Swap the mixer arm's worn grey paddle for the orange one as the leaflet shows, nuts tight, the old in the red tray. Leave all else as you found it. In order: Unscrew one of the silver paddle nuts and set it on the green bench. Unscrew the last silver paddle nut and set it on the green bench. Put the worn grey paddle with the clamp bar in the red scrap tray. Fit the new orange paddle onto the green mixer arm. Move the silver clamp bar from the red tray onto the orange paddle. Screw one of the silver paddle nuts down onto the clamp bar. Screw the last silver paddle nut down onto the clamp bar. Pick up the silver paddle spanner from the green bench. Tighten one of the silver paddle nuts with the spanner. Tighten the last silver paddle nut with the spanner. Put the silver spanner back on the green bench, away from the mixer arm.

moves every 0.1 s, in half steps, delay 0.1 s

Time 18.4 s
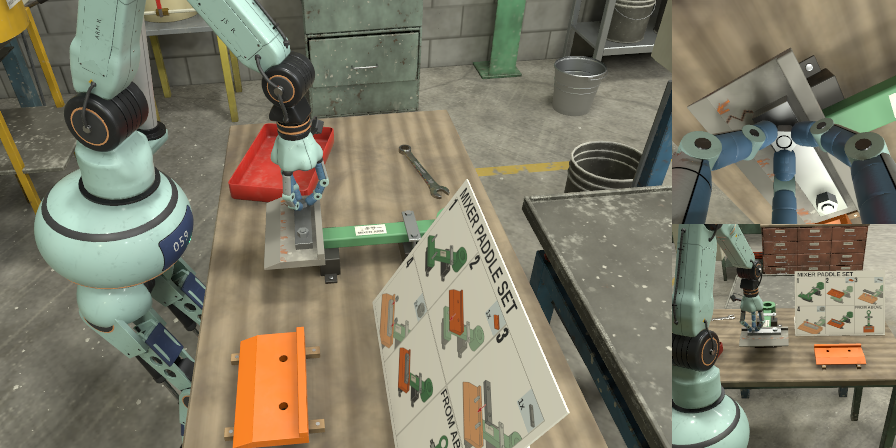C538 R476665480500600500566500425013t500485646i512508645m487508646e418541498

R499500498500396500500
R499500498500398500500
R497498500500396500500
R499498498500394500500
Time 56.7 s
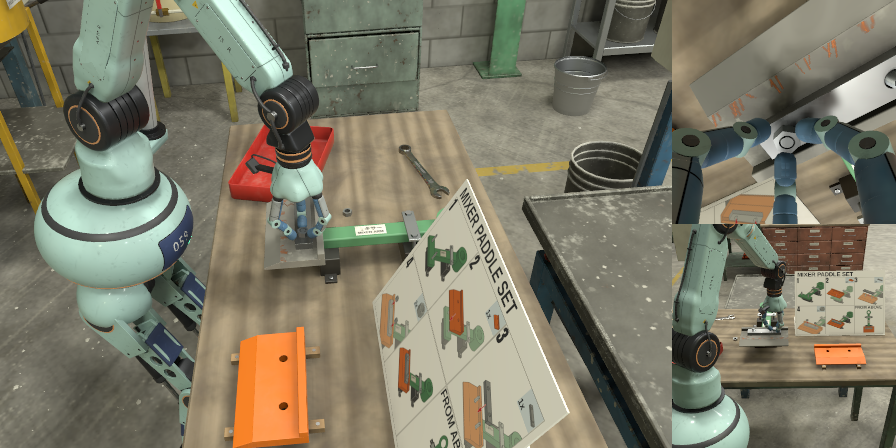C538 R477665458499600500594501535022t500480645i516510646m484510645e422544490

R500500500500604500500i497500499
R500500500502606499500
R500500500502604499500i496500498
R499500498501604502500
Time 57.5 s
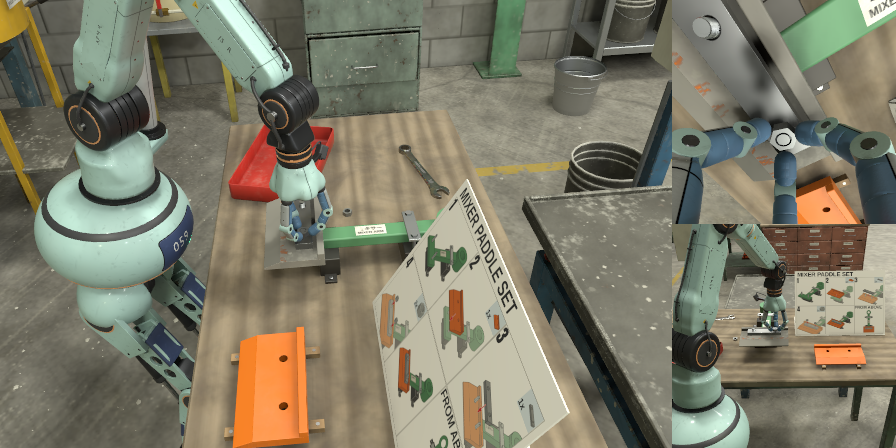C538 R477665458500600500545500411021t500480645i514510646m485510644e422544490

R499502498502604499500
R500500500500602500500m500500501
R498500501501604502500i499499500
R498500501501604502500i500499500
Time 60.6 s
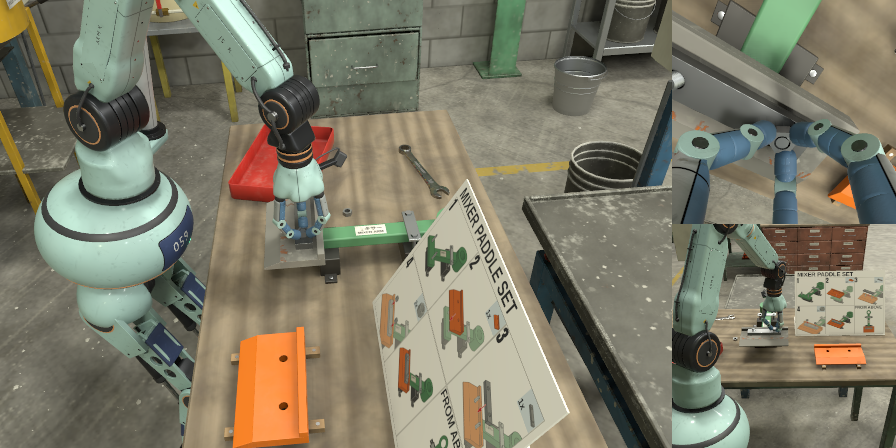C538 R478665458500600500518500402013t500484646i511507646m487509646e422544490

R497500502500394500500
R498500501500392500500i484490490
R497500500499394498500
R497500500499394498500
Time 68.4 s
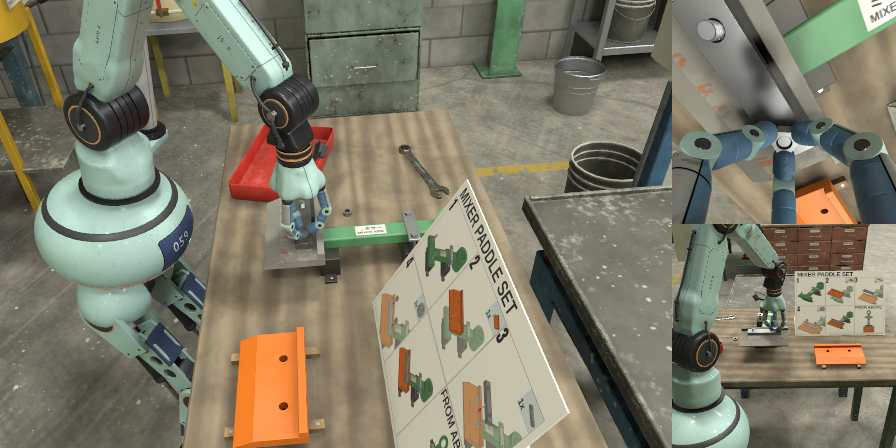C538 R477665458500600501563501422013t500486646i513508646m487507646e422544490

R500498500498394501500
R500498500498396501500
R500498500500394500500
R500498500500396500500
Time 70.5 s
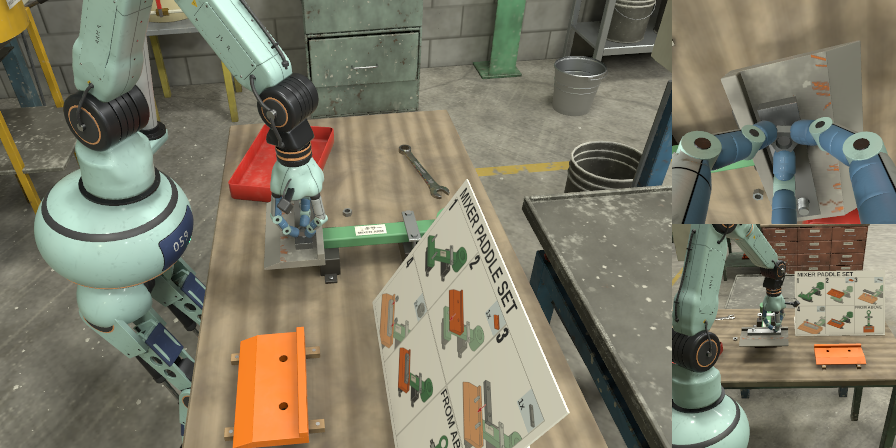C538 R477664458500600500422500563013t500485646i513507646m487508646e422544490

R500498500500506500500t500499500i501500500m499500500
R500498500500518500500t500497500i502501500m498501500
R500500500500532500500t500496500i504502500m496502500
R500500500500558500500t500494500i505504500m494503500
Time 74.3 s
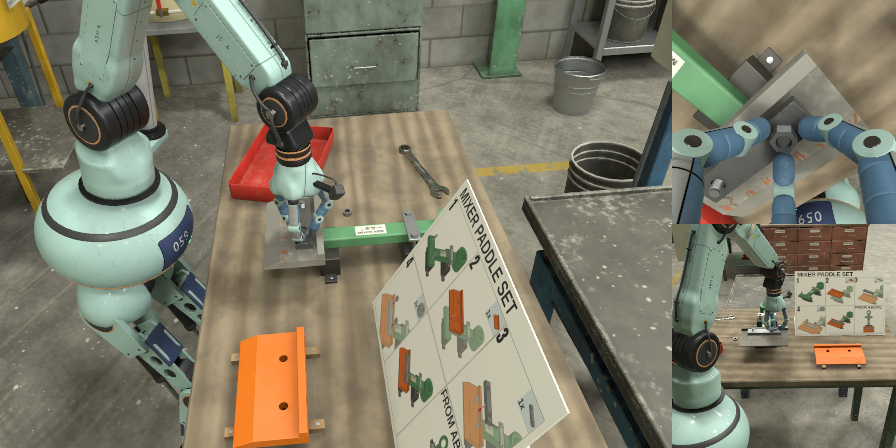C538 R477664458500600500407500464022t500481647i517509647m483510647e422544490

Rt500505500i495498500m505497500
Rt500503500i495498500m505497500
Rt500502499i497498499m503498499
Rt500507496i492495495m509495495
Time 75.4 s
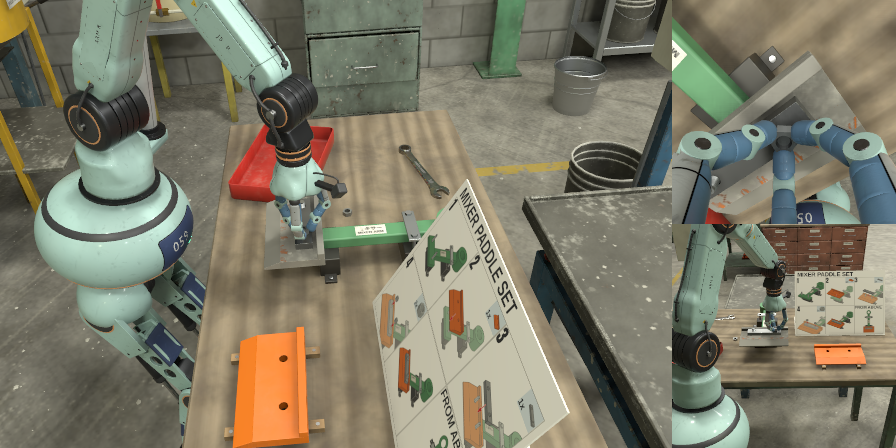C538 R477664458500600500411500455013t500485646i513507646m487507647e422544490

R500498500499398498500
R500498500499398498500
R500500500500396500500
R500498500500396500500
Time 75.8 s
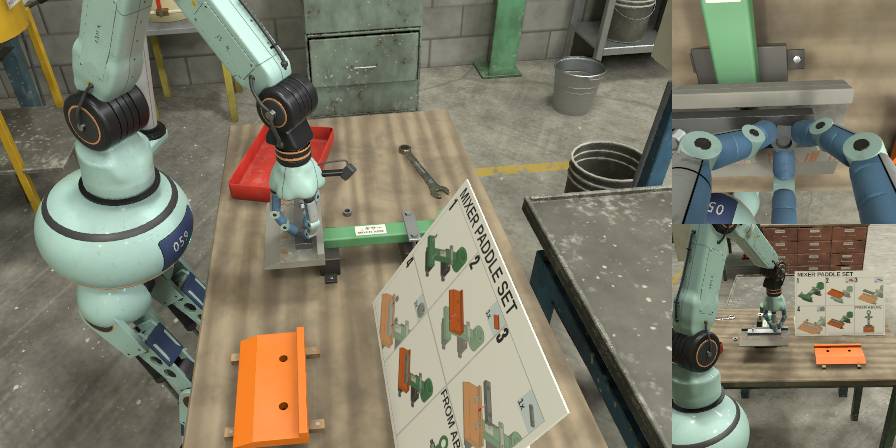C538 R477664458501600500461500408013t500485646i513508646m487507647e422544490

R500498500500396500500
R500500500499396498500
R500500500499396498500
R500498500500396500500
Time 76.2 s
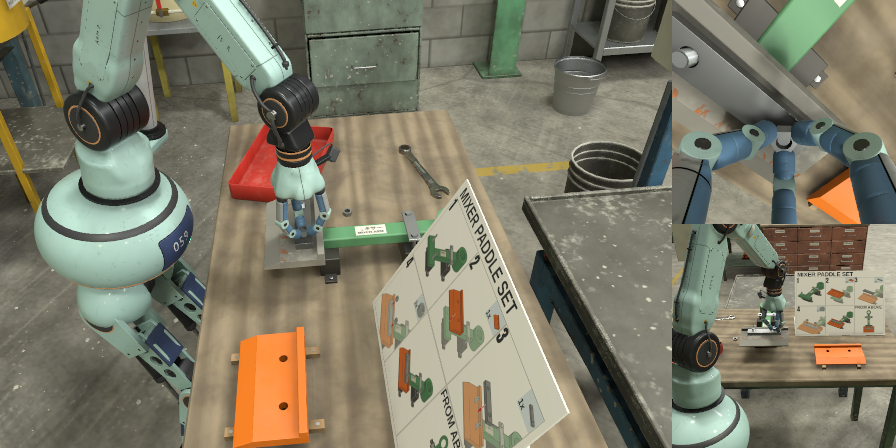C538 R478664458500600501537501407013t500485646i513508646m487507647e422544490

R500498500498394501500
R500500500497396500500
R500498500499396498500
R500498500500396500500
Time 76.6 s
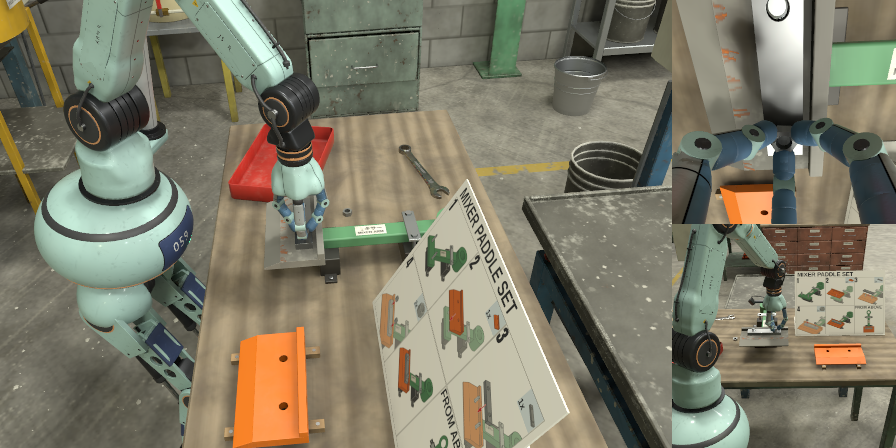C538 R478664458500600500596500470013t500485646i513508646m487507647e422544490

R500500500500398500500
R500498500500396500500i485490491
R500498500500396500500
R500500500499396498500
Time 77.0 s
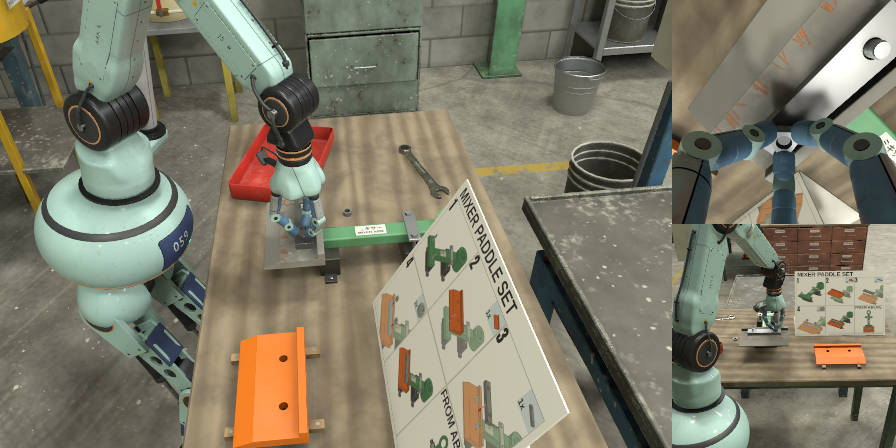C538 R477664458500600500593500537013t500485646i513508646m487507647e422544490

R500498500499396498500
R500498500497394500500
R500500500498394501500
R500498500500396500500
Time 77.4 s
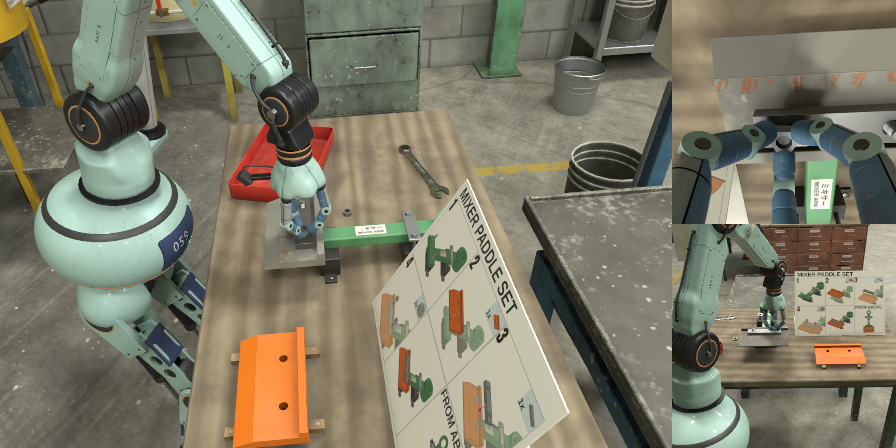C538 R478664458500600499530501595013t500485646i513507646m487507647e422544490

R500498500500396500500
R500500500499394498500
R500500500499394498500
R500498500499398498500
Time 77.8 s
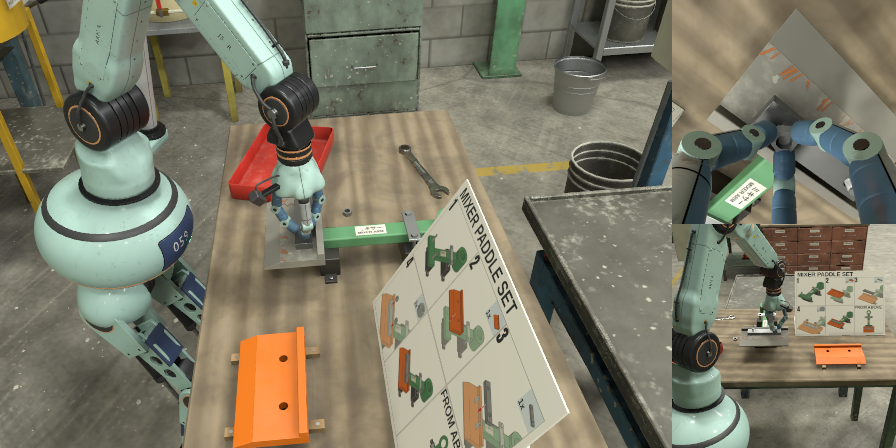C538 R478664458500600500463500593013t500485646i513507646m487507646e422544490

R500498500500430500500
R500500500500472500500
hold
hold
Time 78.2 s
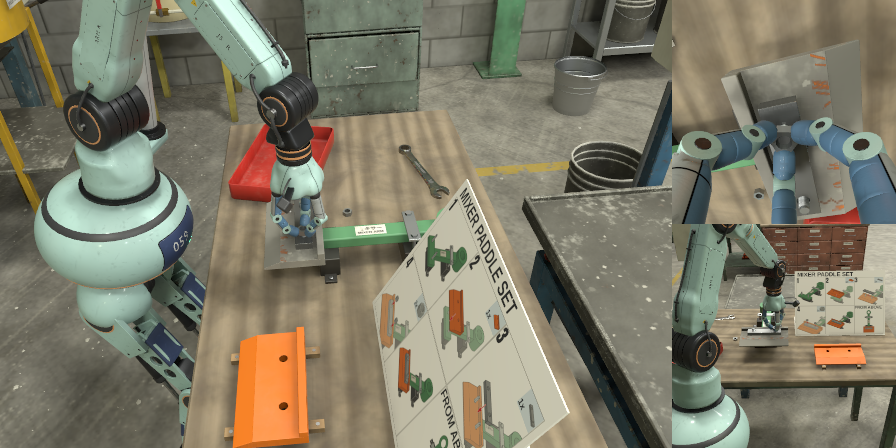C538 R478664458500600500423500563013t500485646i513507646m487508646e422543490

R500500500500502500500t500508497i491494495m510494495
R500500500500508500500t500501499i498499499m502499499
R500500500500520500500t500498500i501501500m499501500
R500500500500536500500t500496500i503502500m497502500
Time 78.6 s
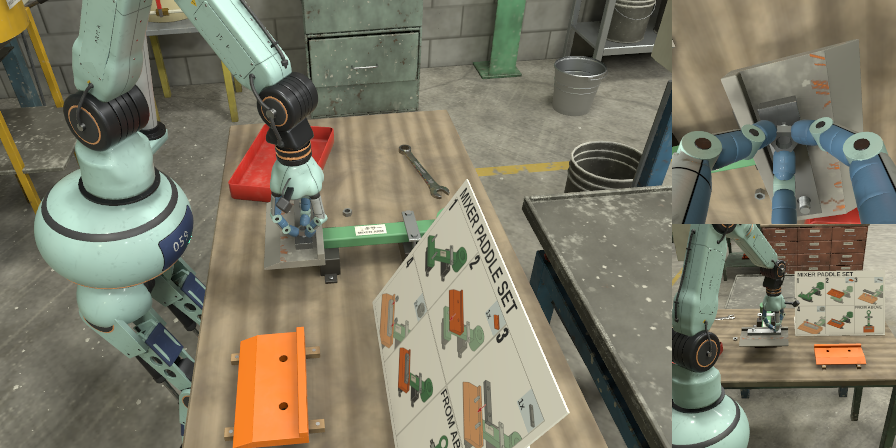C538 R478664458500600500424501565015t500485647i513507647m487508647e422543490

R500500500500564500500t500494500i505503500m494503500
R500500500501588502500t500494500i506504500m493503500
R500500500501600502500t500497500i504502500m496502500
R500500500500606500500i501501500m499500500
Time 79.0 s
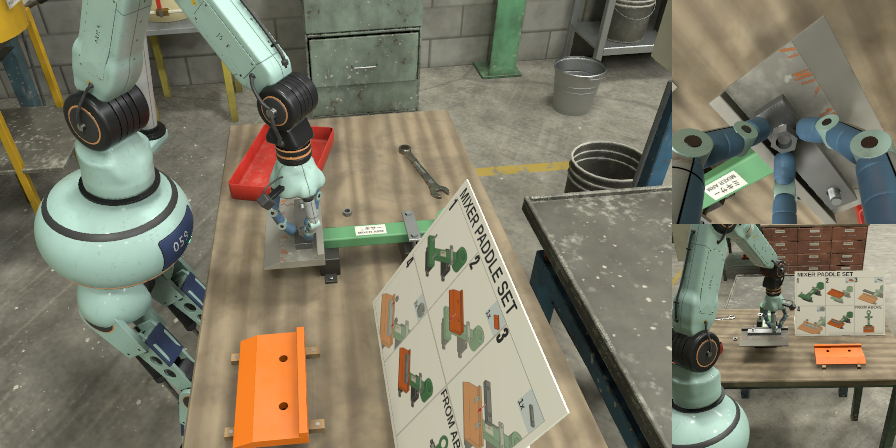C538 R477664458500600500460500592026t500478647i518510647m482511647e422543490

R500500500500604500500
R500500500500606500500
R500500500503604500500
R500500500503604500500
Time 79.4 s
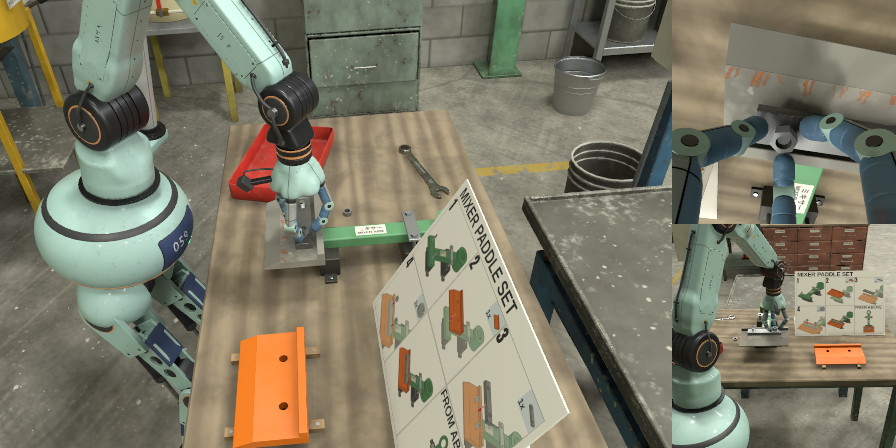C538 R477664458500600499537501593029t500477647i519511647m481511647e422543490

R500500500500602500500
R500500500500604500500
R500500500500604500500
R500500500501604502500
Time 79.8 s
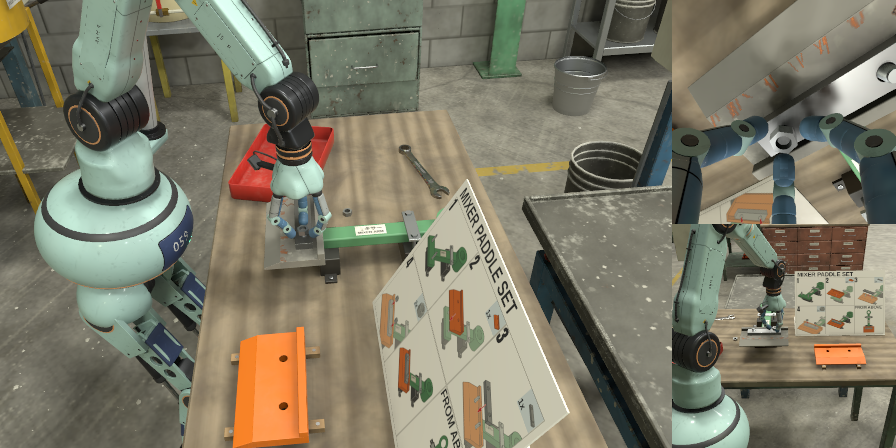C538 R477664458500600500592500540029t500478647i519511647m481511647e422543490

R500500500503604500500
R500500500502602499500
R500500500500602500500
R500500500501606502500
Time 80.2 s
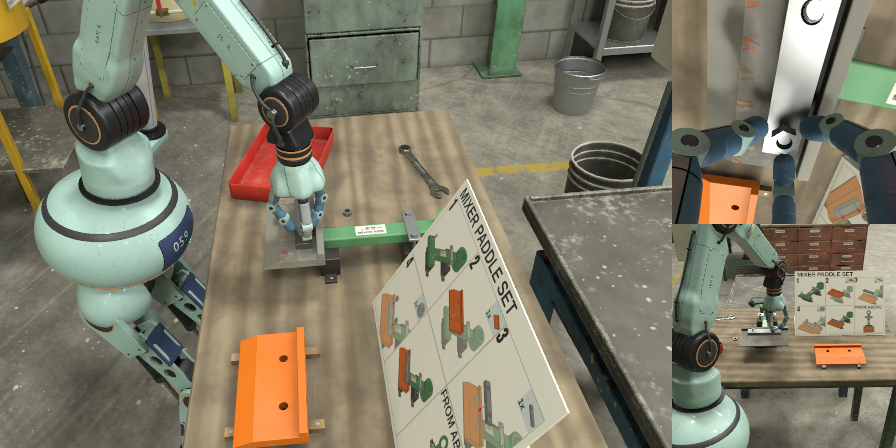C538 R477664458500600500590500456029t500478647i519511647m481511647e422544490

R500500500501606502500
R500500500500604500500
R500500500500602500500
R500500500500604500500
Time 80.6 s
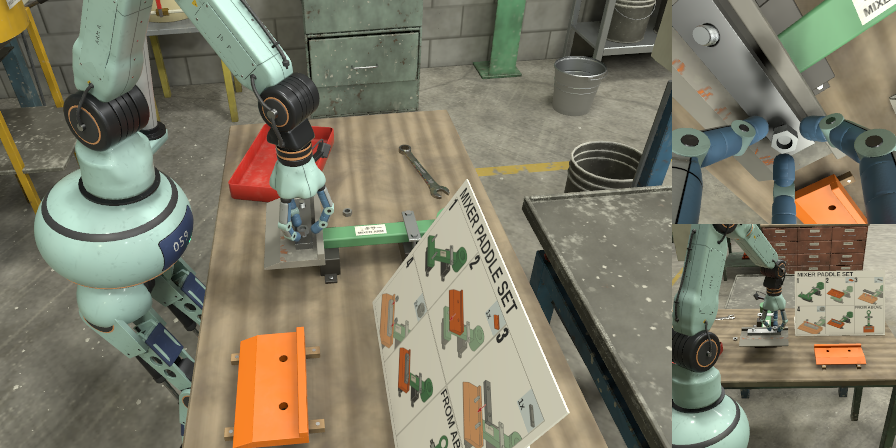C538 R477664458500600500541501409029t500478647i519511647m481511647e422544490

R500500500500604500500
R500500500502604499500
R500500500502602499500
R500500500500602500500
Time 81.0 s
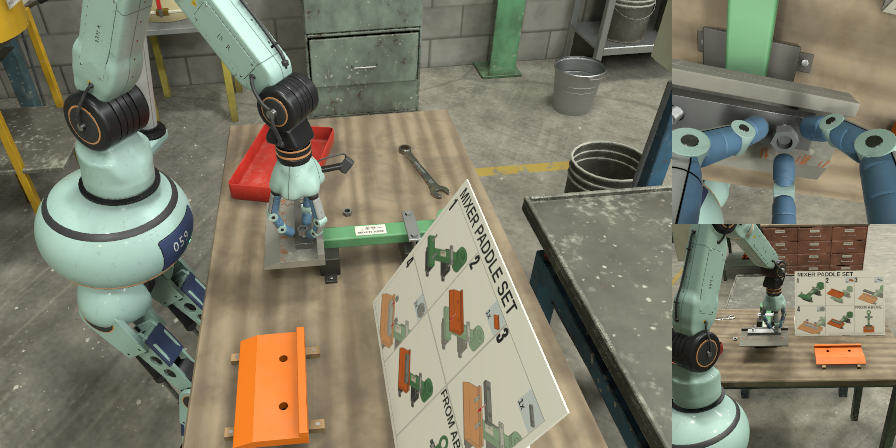C538 R477664458501600501456501410029t500478647i519511647m481511647e422543490

R500500500501602502500
R500500500501596502500
R500500500500562500500
hold
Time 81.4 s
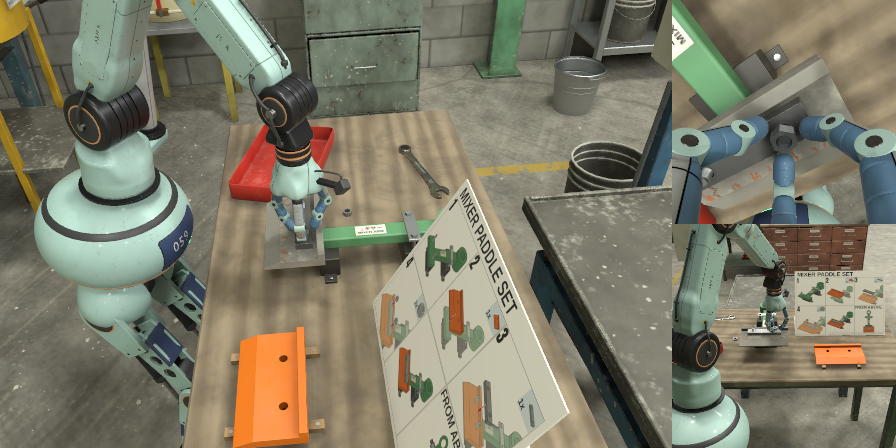C538 R477664458500600500410500456029t500478647i519511647m481511647e422543490

hold
hold
Rt500505500i496497500m505497500
hold
Rt500505500i496497500m505497500
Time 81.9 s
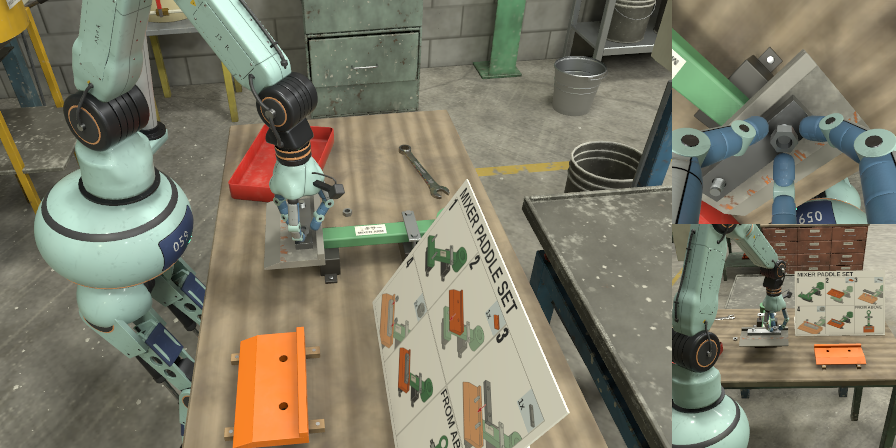C538 R477664458501600500406501465027t500479647i519511647m482511647e422543490

Rt500505500i495498500m505497500
Rt500505500i495498500m505497500
Rt500501499i499500499m502499499
Rt500505497i493496496m508496495
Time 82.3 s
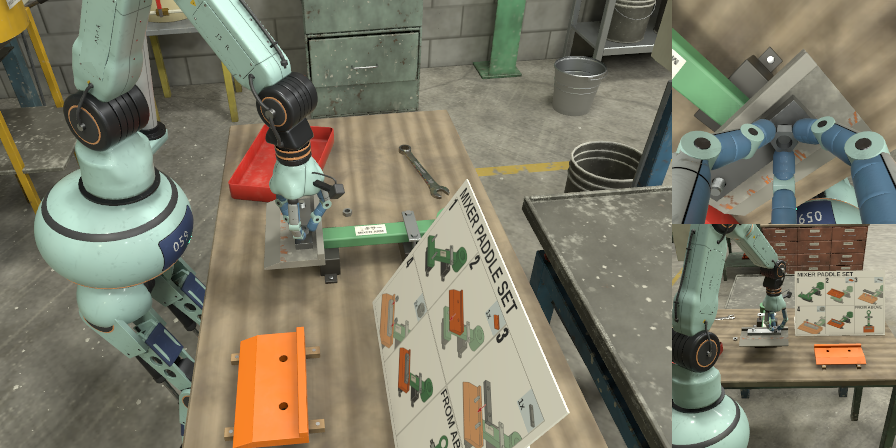C538 R477664458501600500407501464016t500484647i514508647m486508648e421543490

Rt500510494i487492492m514492491
Rt500513493i483490490m517490489
Ri484491491
R500498500500492500500t500512494m516491490
R500498500500478500500
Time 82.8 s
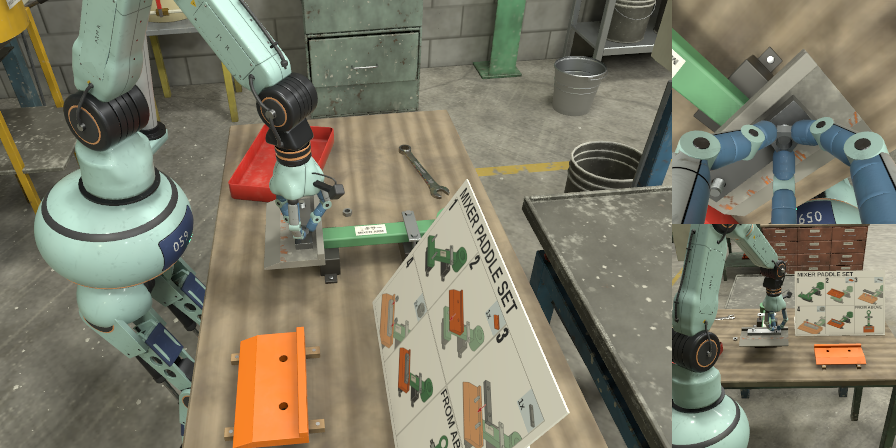C538 R477664458501600500407501464013t500485646i513507646m488507646e422543490

R500498500500450500500
R500498500500418500500
R500498500499398498500
R500498500499390498500
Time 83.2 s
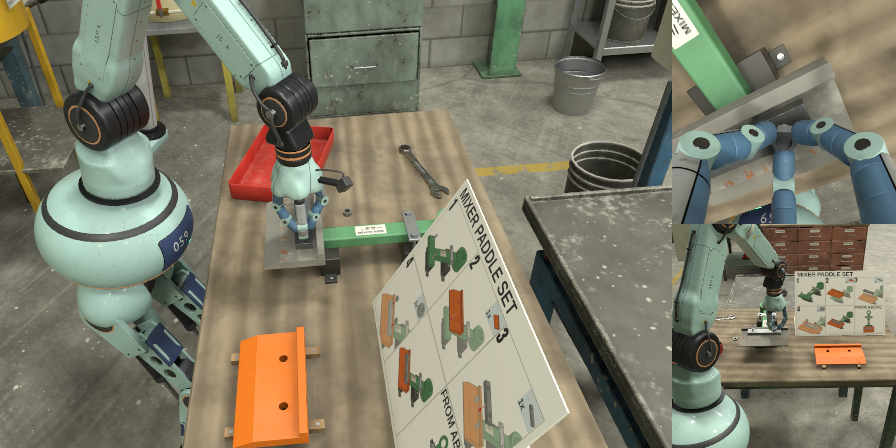C538 R477664458500600500426500433013t500485646i513508646m487507646e422544490

R500498500500390500500
R500498500500390500500
R500498500499388498500
R500498500499388498500
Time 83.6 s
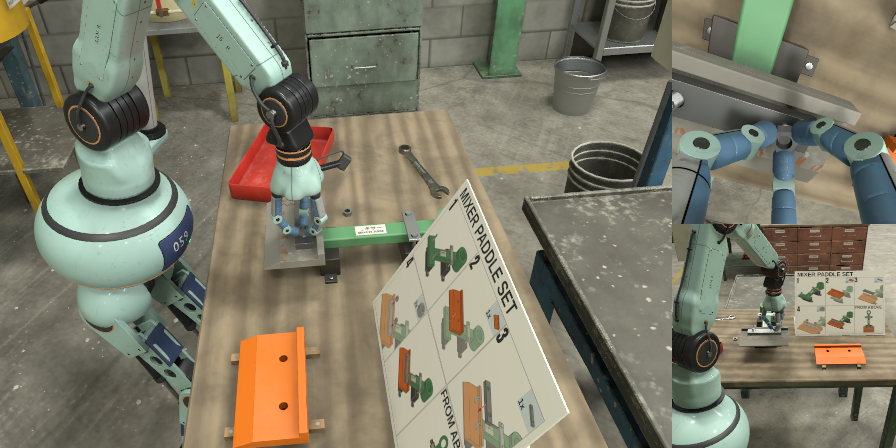C538 R477664458500600501508501400013t500485646i513508646m487507646e422543490

R501498502498388501500
R501498502498388501500
R500498500500392500500
R500498500500392500500i486490491m517491490
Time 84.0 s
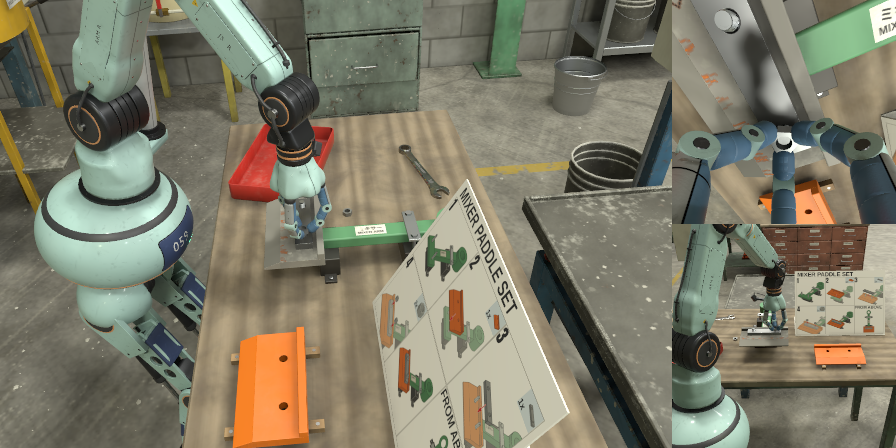C538 R478664458499600500573500431013t500485646i513508646m487507646e422544490

R500498500500388500500
R500498500500390500500
R500498500499390498500
R500498500499388498500
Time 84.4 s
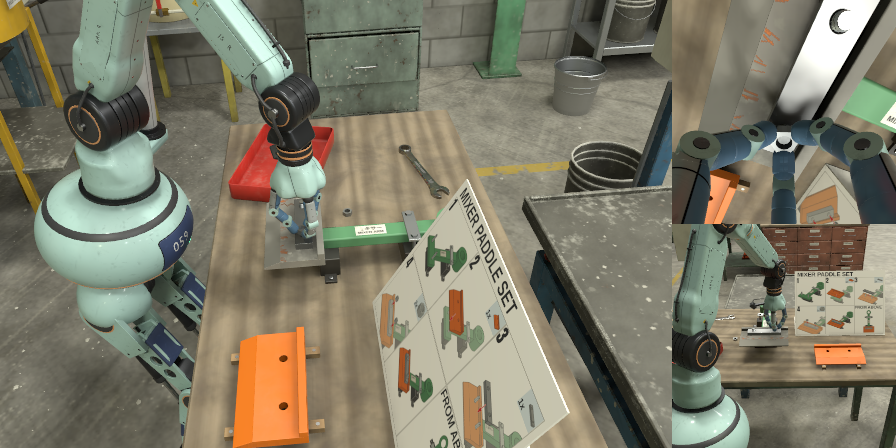C538 R478664458499600500599501516013t500485646i513507646m487507646e422544490

R500498500500392500500
R500498500500392500500
R498498501499390498500
R498498501497390500500
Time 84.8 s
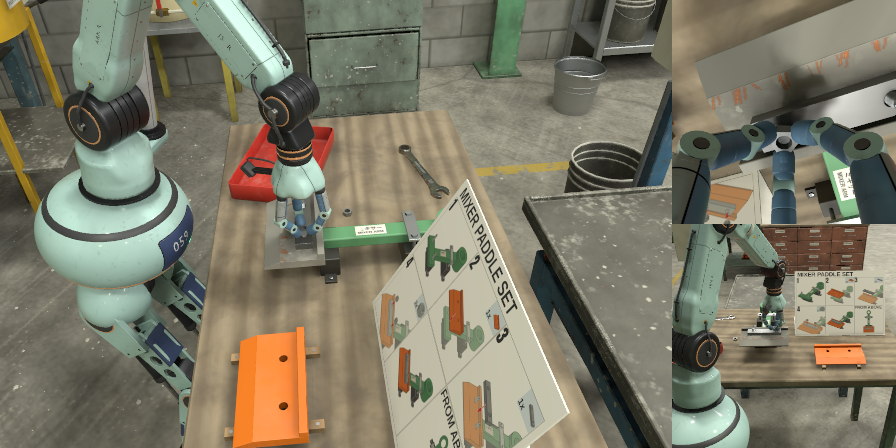C538 R478664458500600500564500577013t500485646i513507646m487507646e422544490

R500498500497390500500
R500498500500390500500
R500498500500390500500
R500498500499390498500
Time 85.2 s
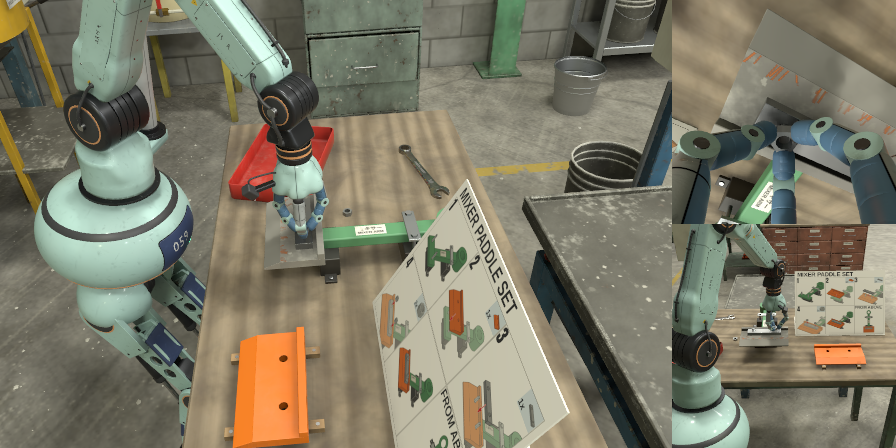C538 R478664458500600500486500599013t500485646i513507646m488507646e422543490

R500500500499416498500
R500500500500458500500
hold
Rt500510495i487492492m514492492
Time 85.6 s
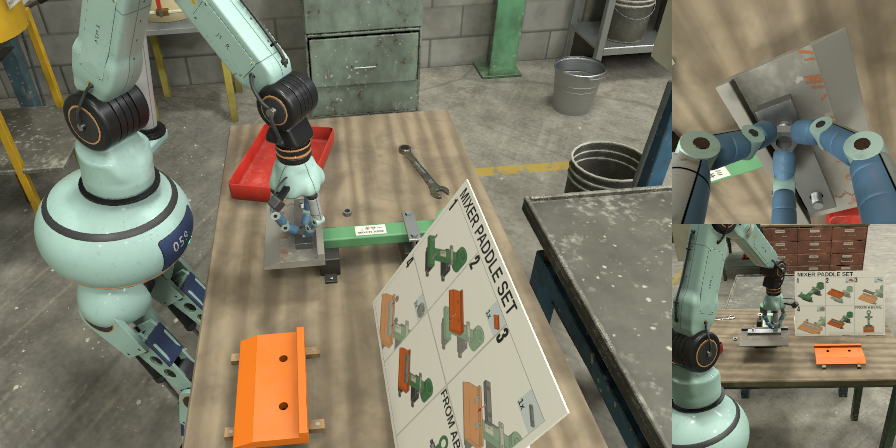C538 R478664458500600500433500574013t500485646i513507646m488507646e421543490

R500500500500500500500t500508497i489493494m511493494
hold
hold
R500486500500502500500t500509496i489494494
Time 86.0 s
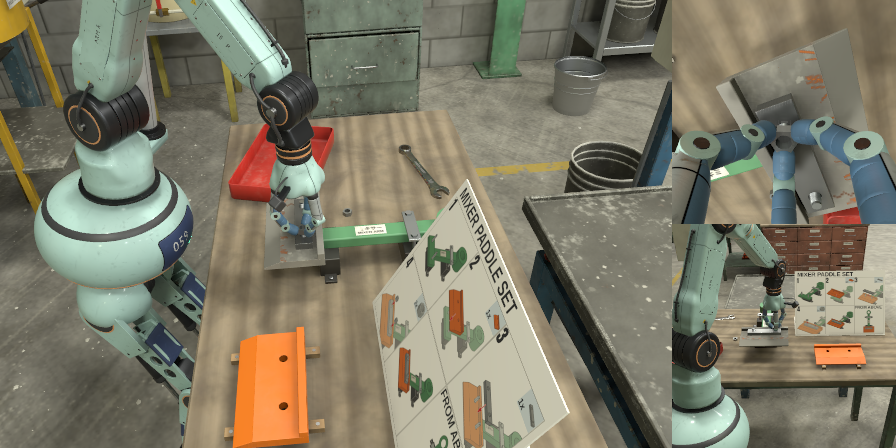C538 R478664458500600500433500574014t500485646i514507646m488507646e422543490

R500472500500506500500
R497468500500520500500
R493470500500536500500
R479480498500554500500
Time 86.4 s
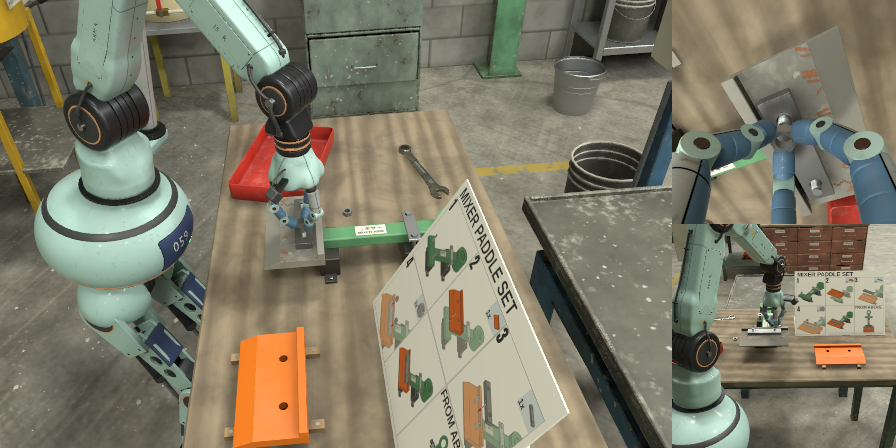C538 R477658458500600500441500581014t500484646i514507646m487507646e418541492

R462492496501570502500i489493494
R451498494501580502500t500511495i487492493m513492493
R448500494500582500500t500512494i485491491m515491491
R446502495500582500500t500513494m516491491
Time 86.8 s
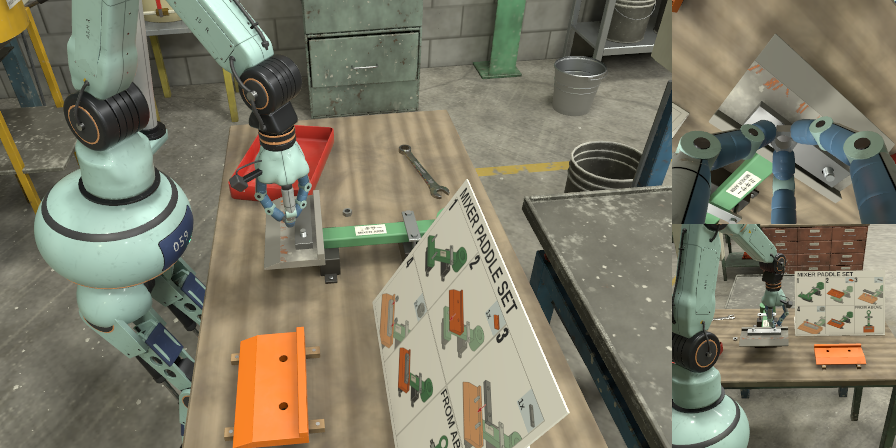C538 R470656457500600500483500599014t500485646i514507646m487507646e413539494

R446502495501584502500
R446502495501584502500
R446502495501582502500
R445502494501584502500
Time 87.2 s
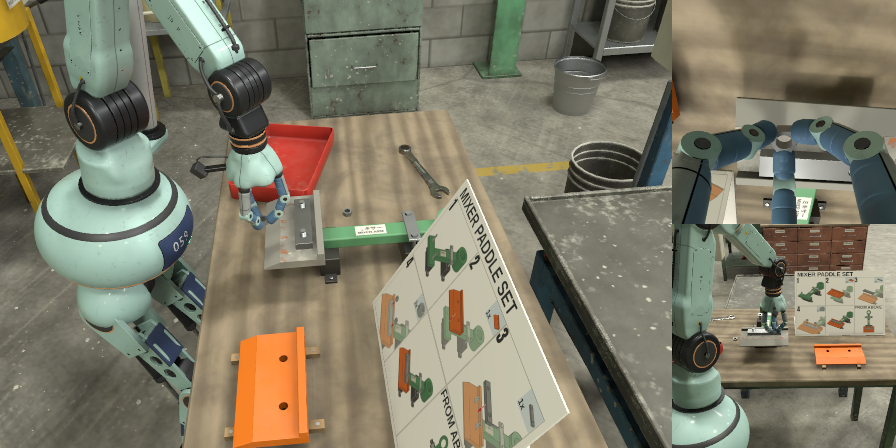C538 R458657457500600500544500590013t500485646i514507646m488507646e407537497

R445500494501584502500
R445502494501584502500
R449510496500582503500
R459534496500576503500
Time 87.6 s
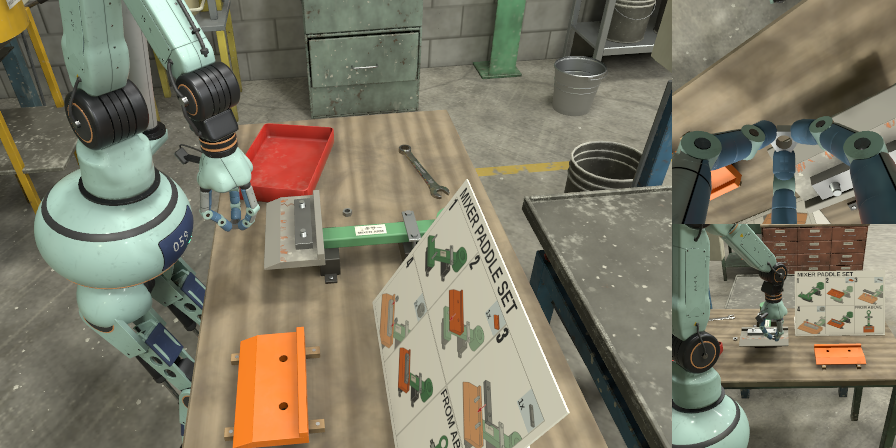C538 R446657456500600500589500546013t500485646i514507646m488507646e401536500

R472560496500568500500
R486580498500554500500
R496586498498542501500
R497588500498536501500
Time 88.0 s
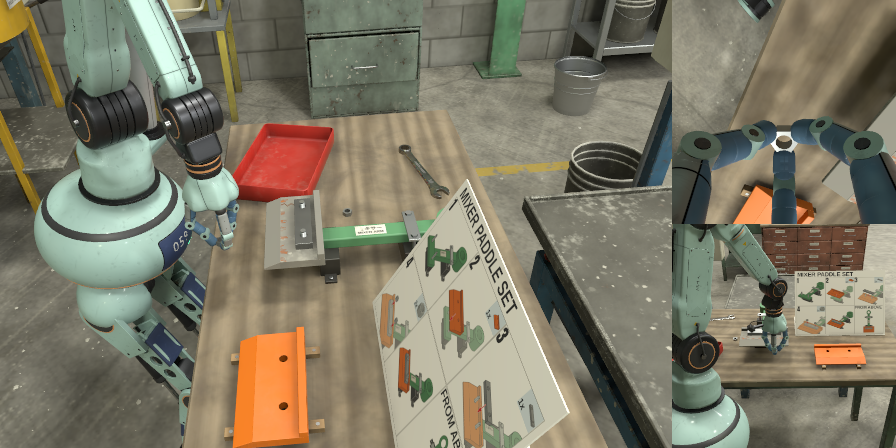C538 R440669455500600500600500497013t500485646i514507646m488507646e406537494

R500582500500532500500i484492491m514490491
R500566500500526500500
R498546501500516500500
R498532501499508498500
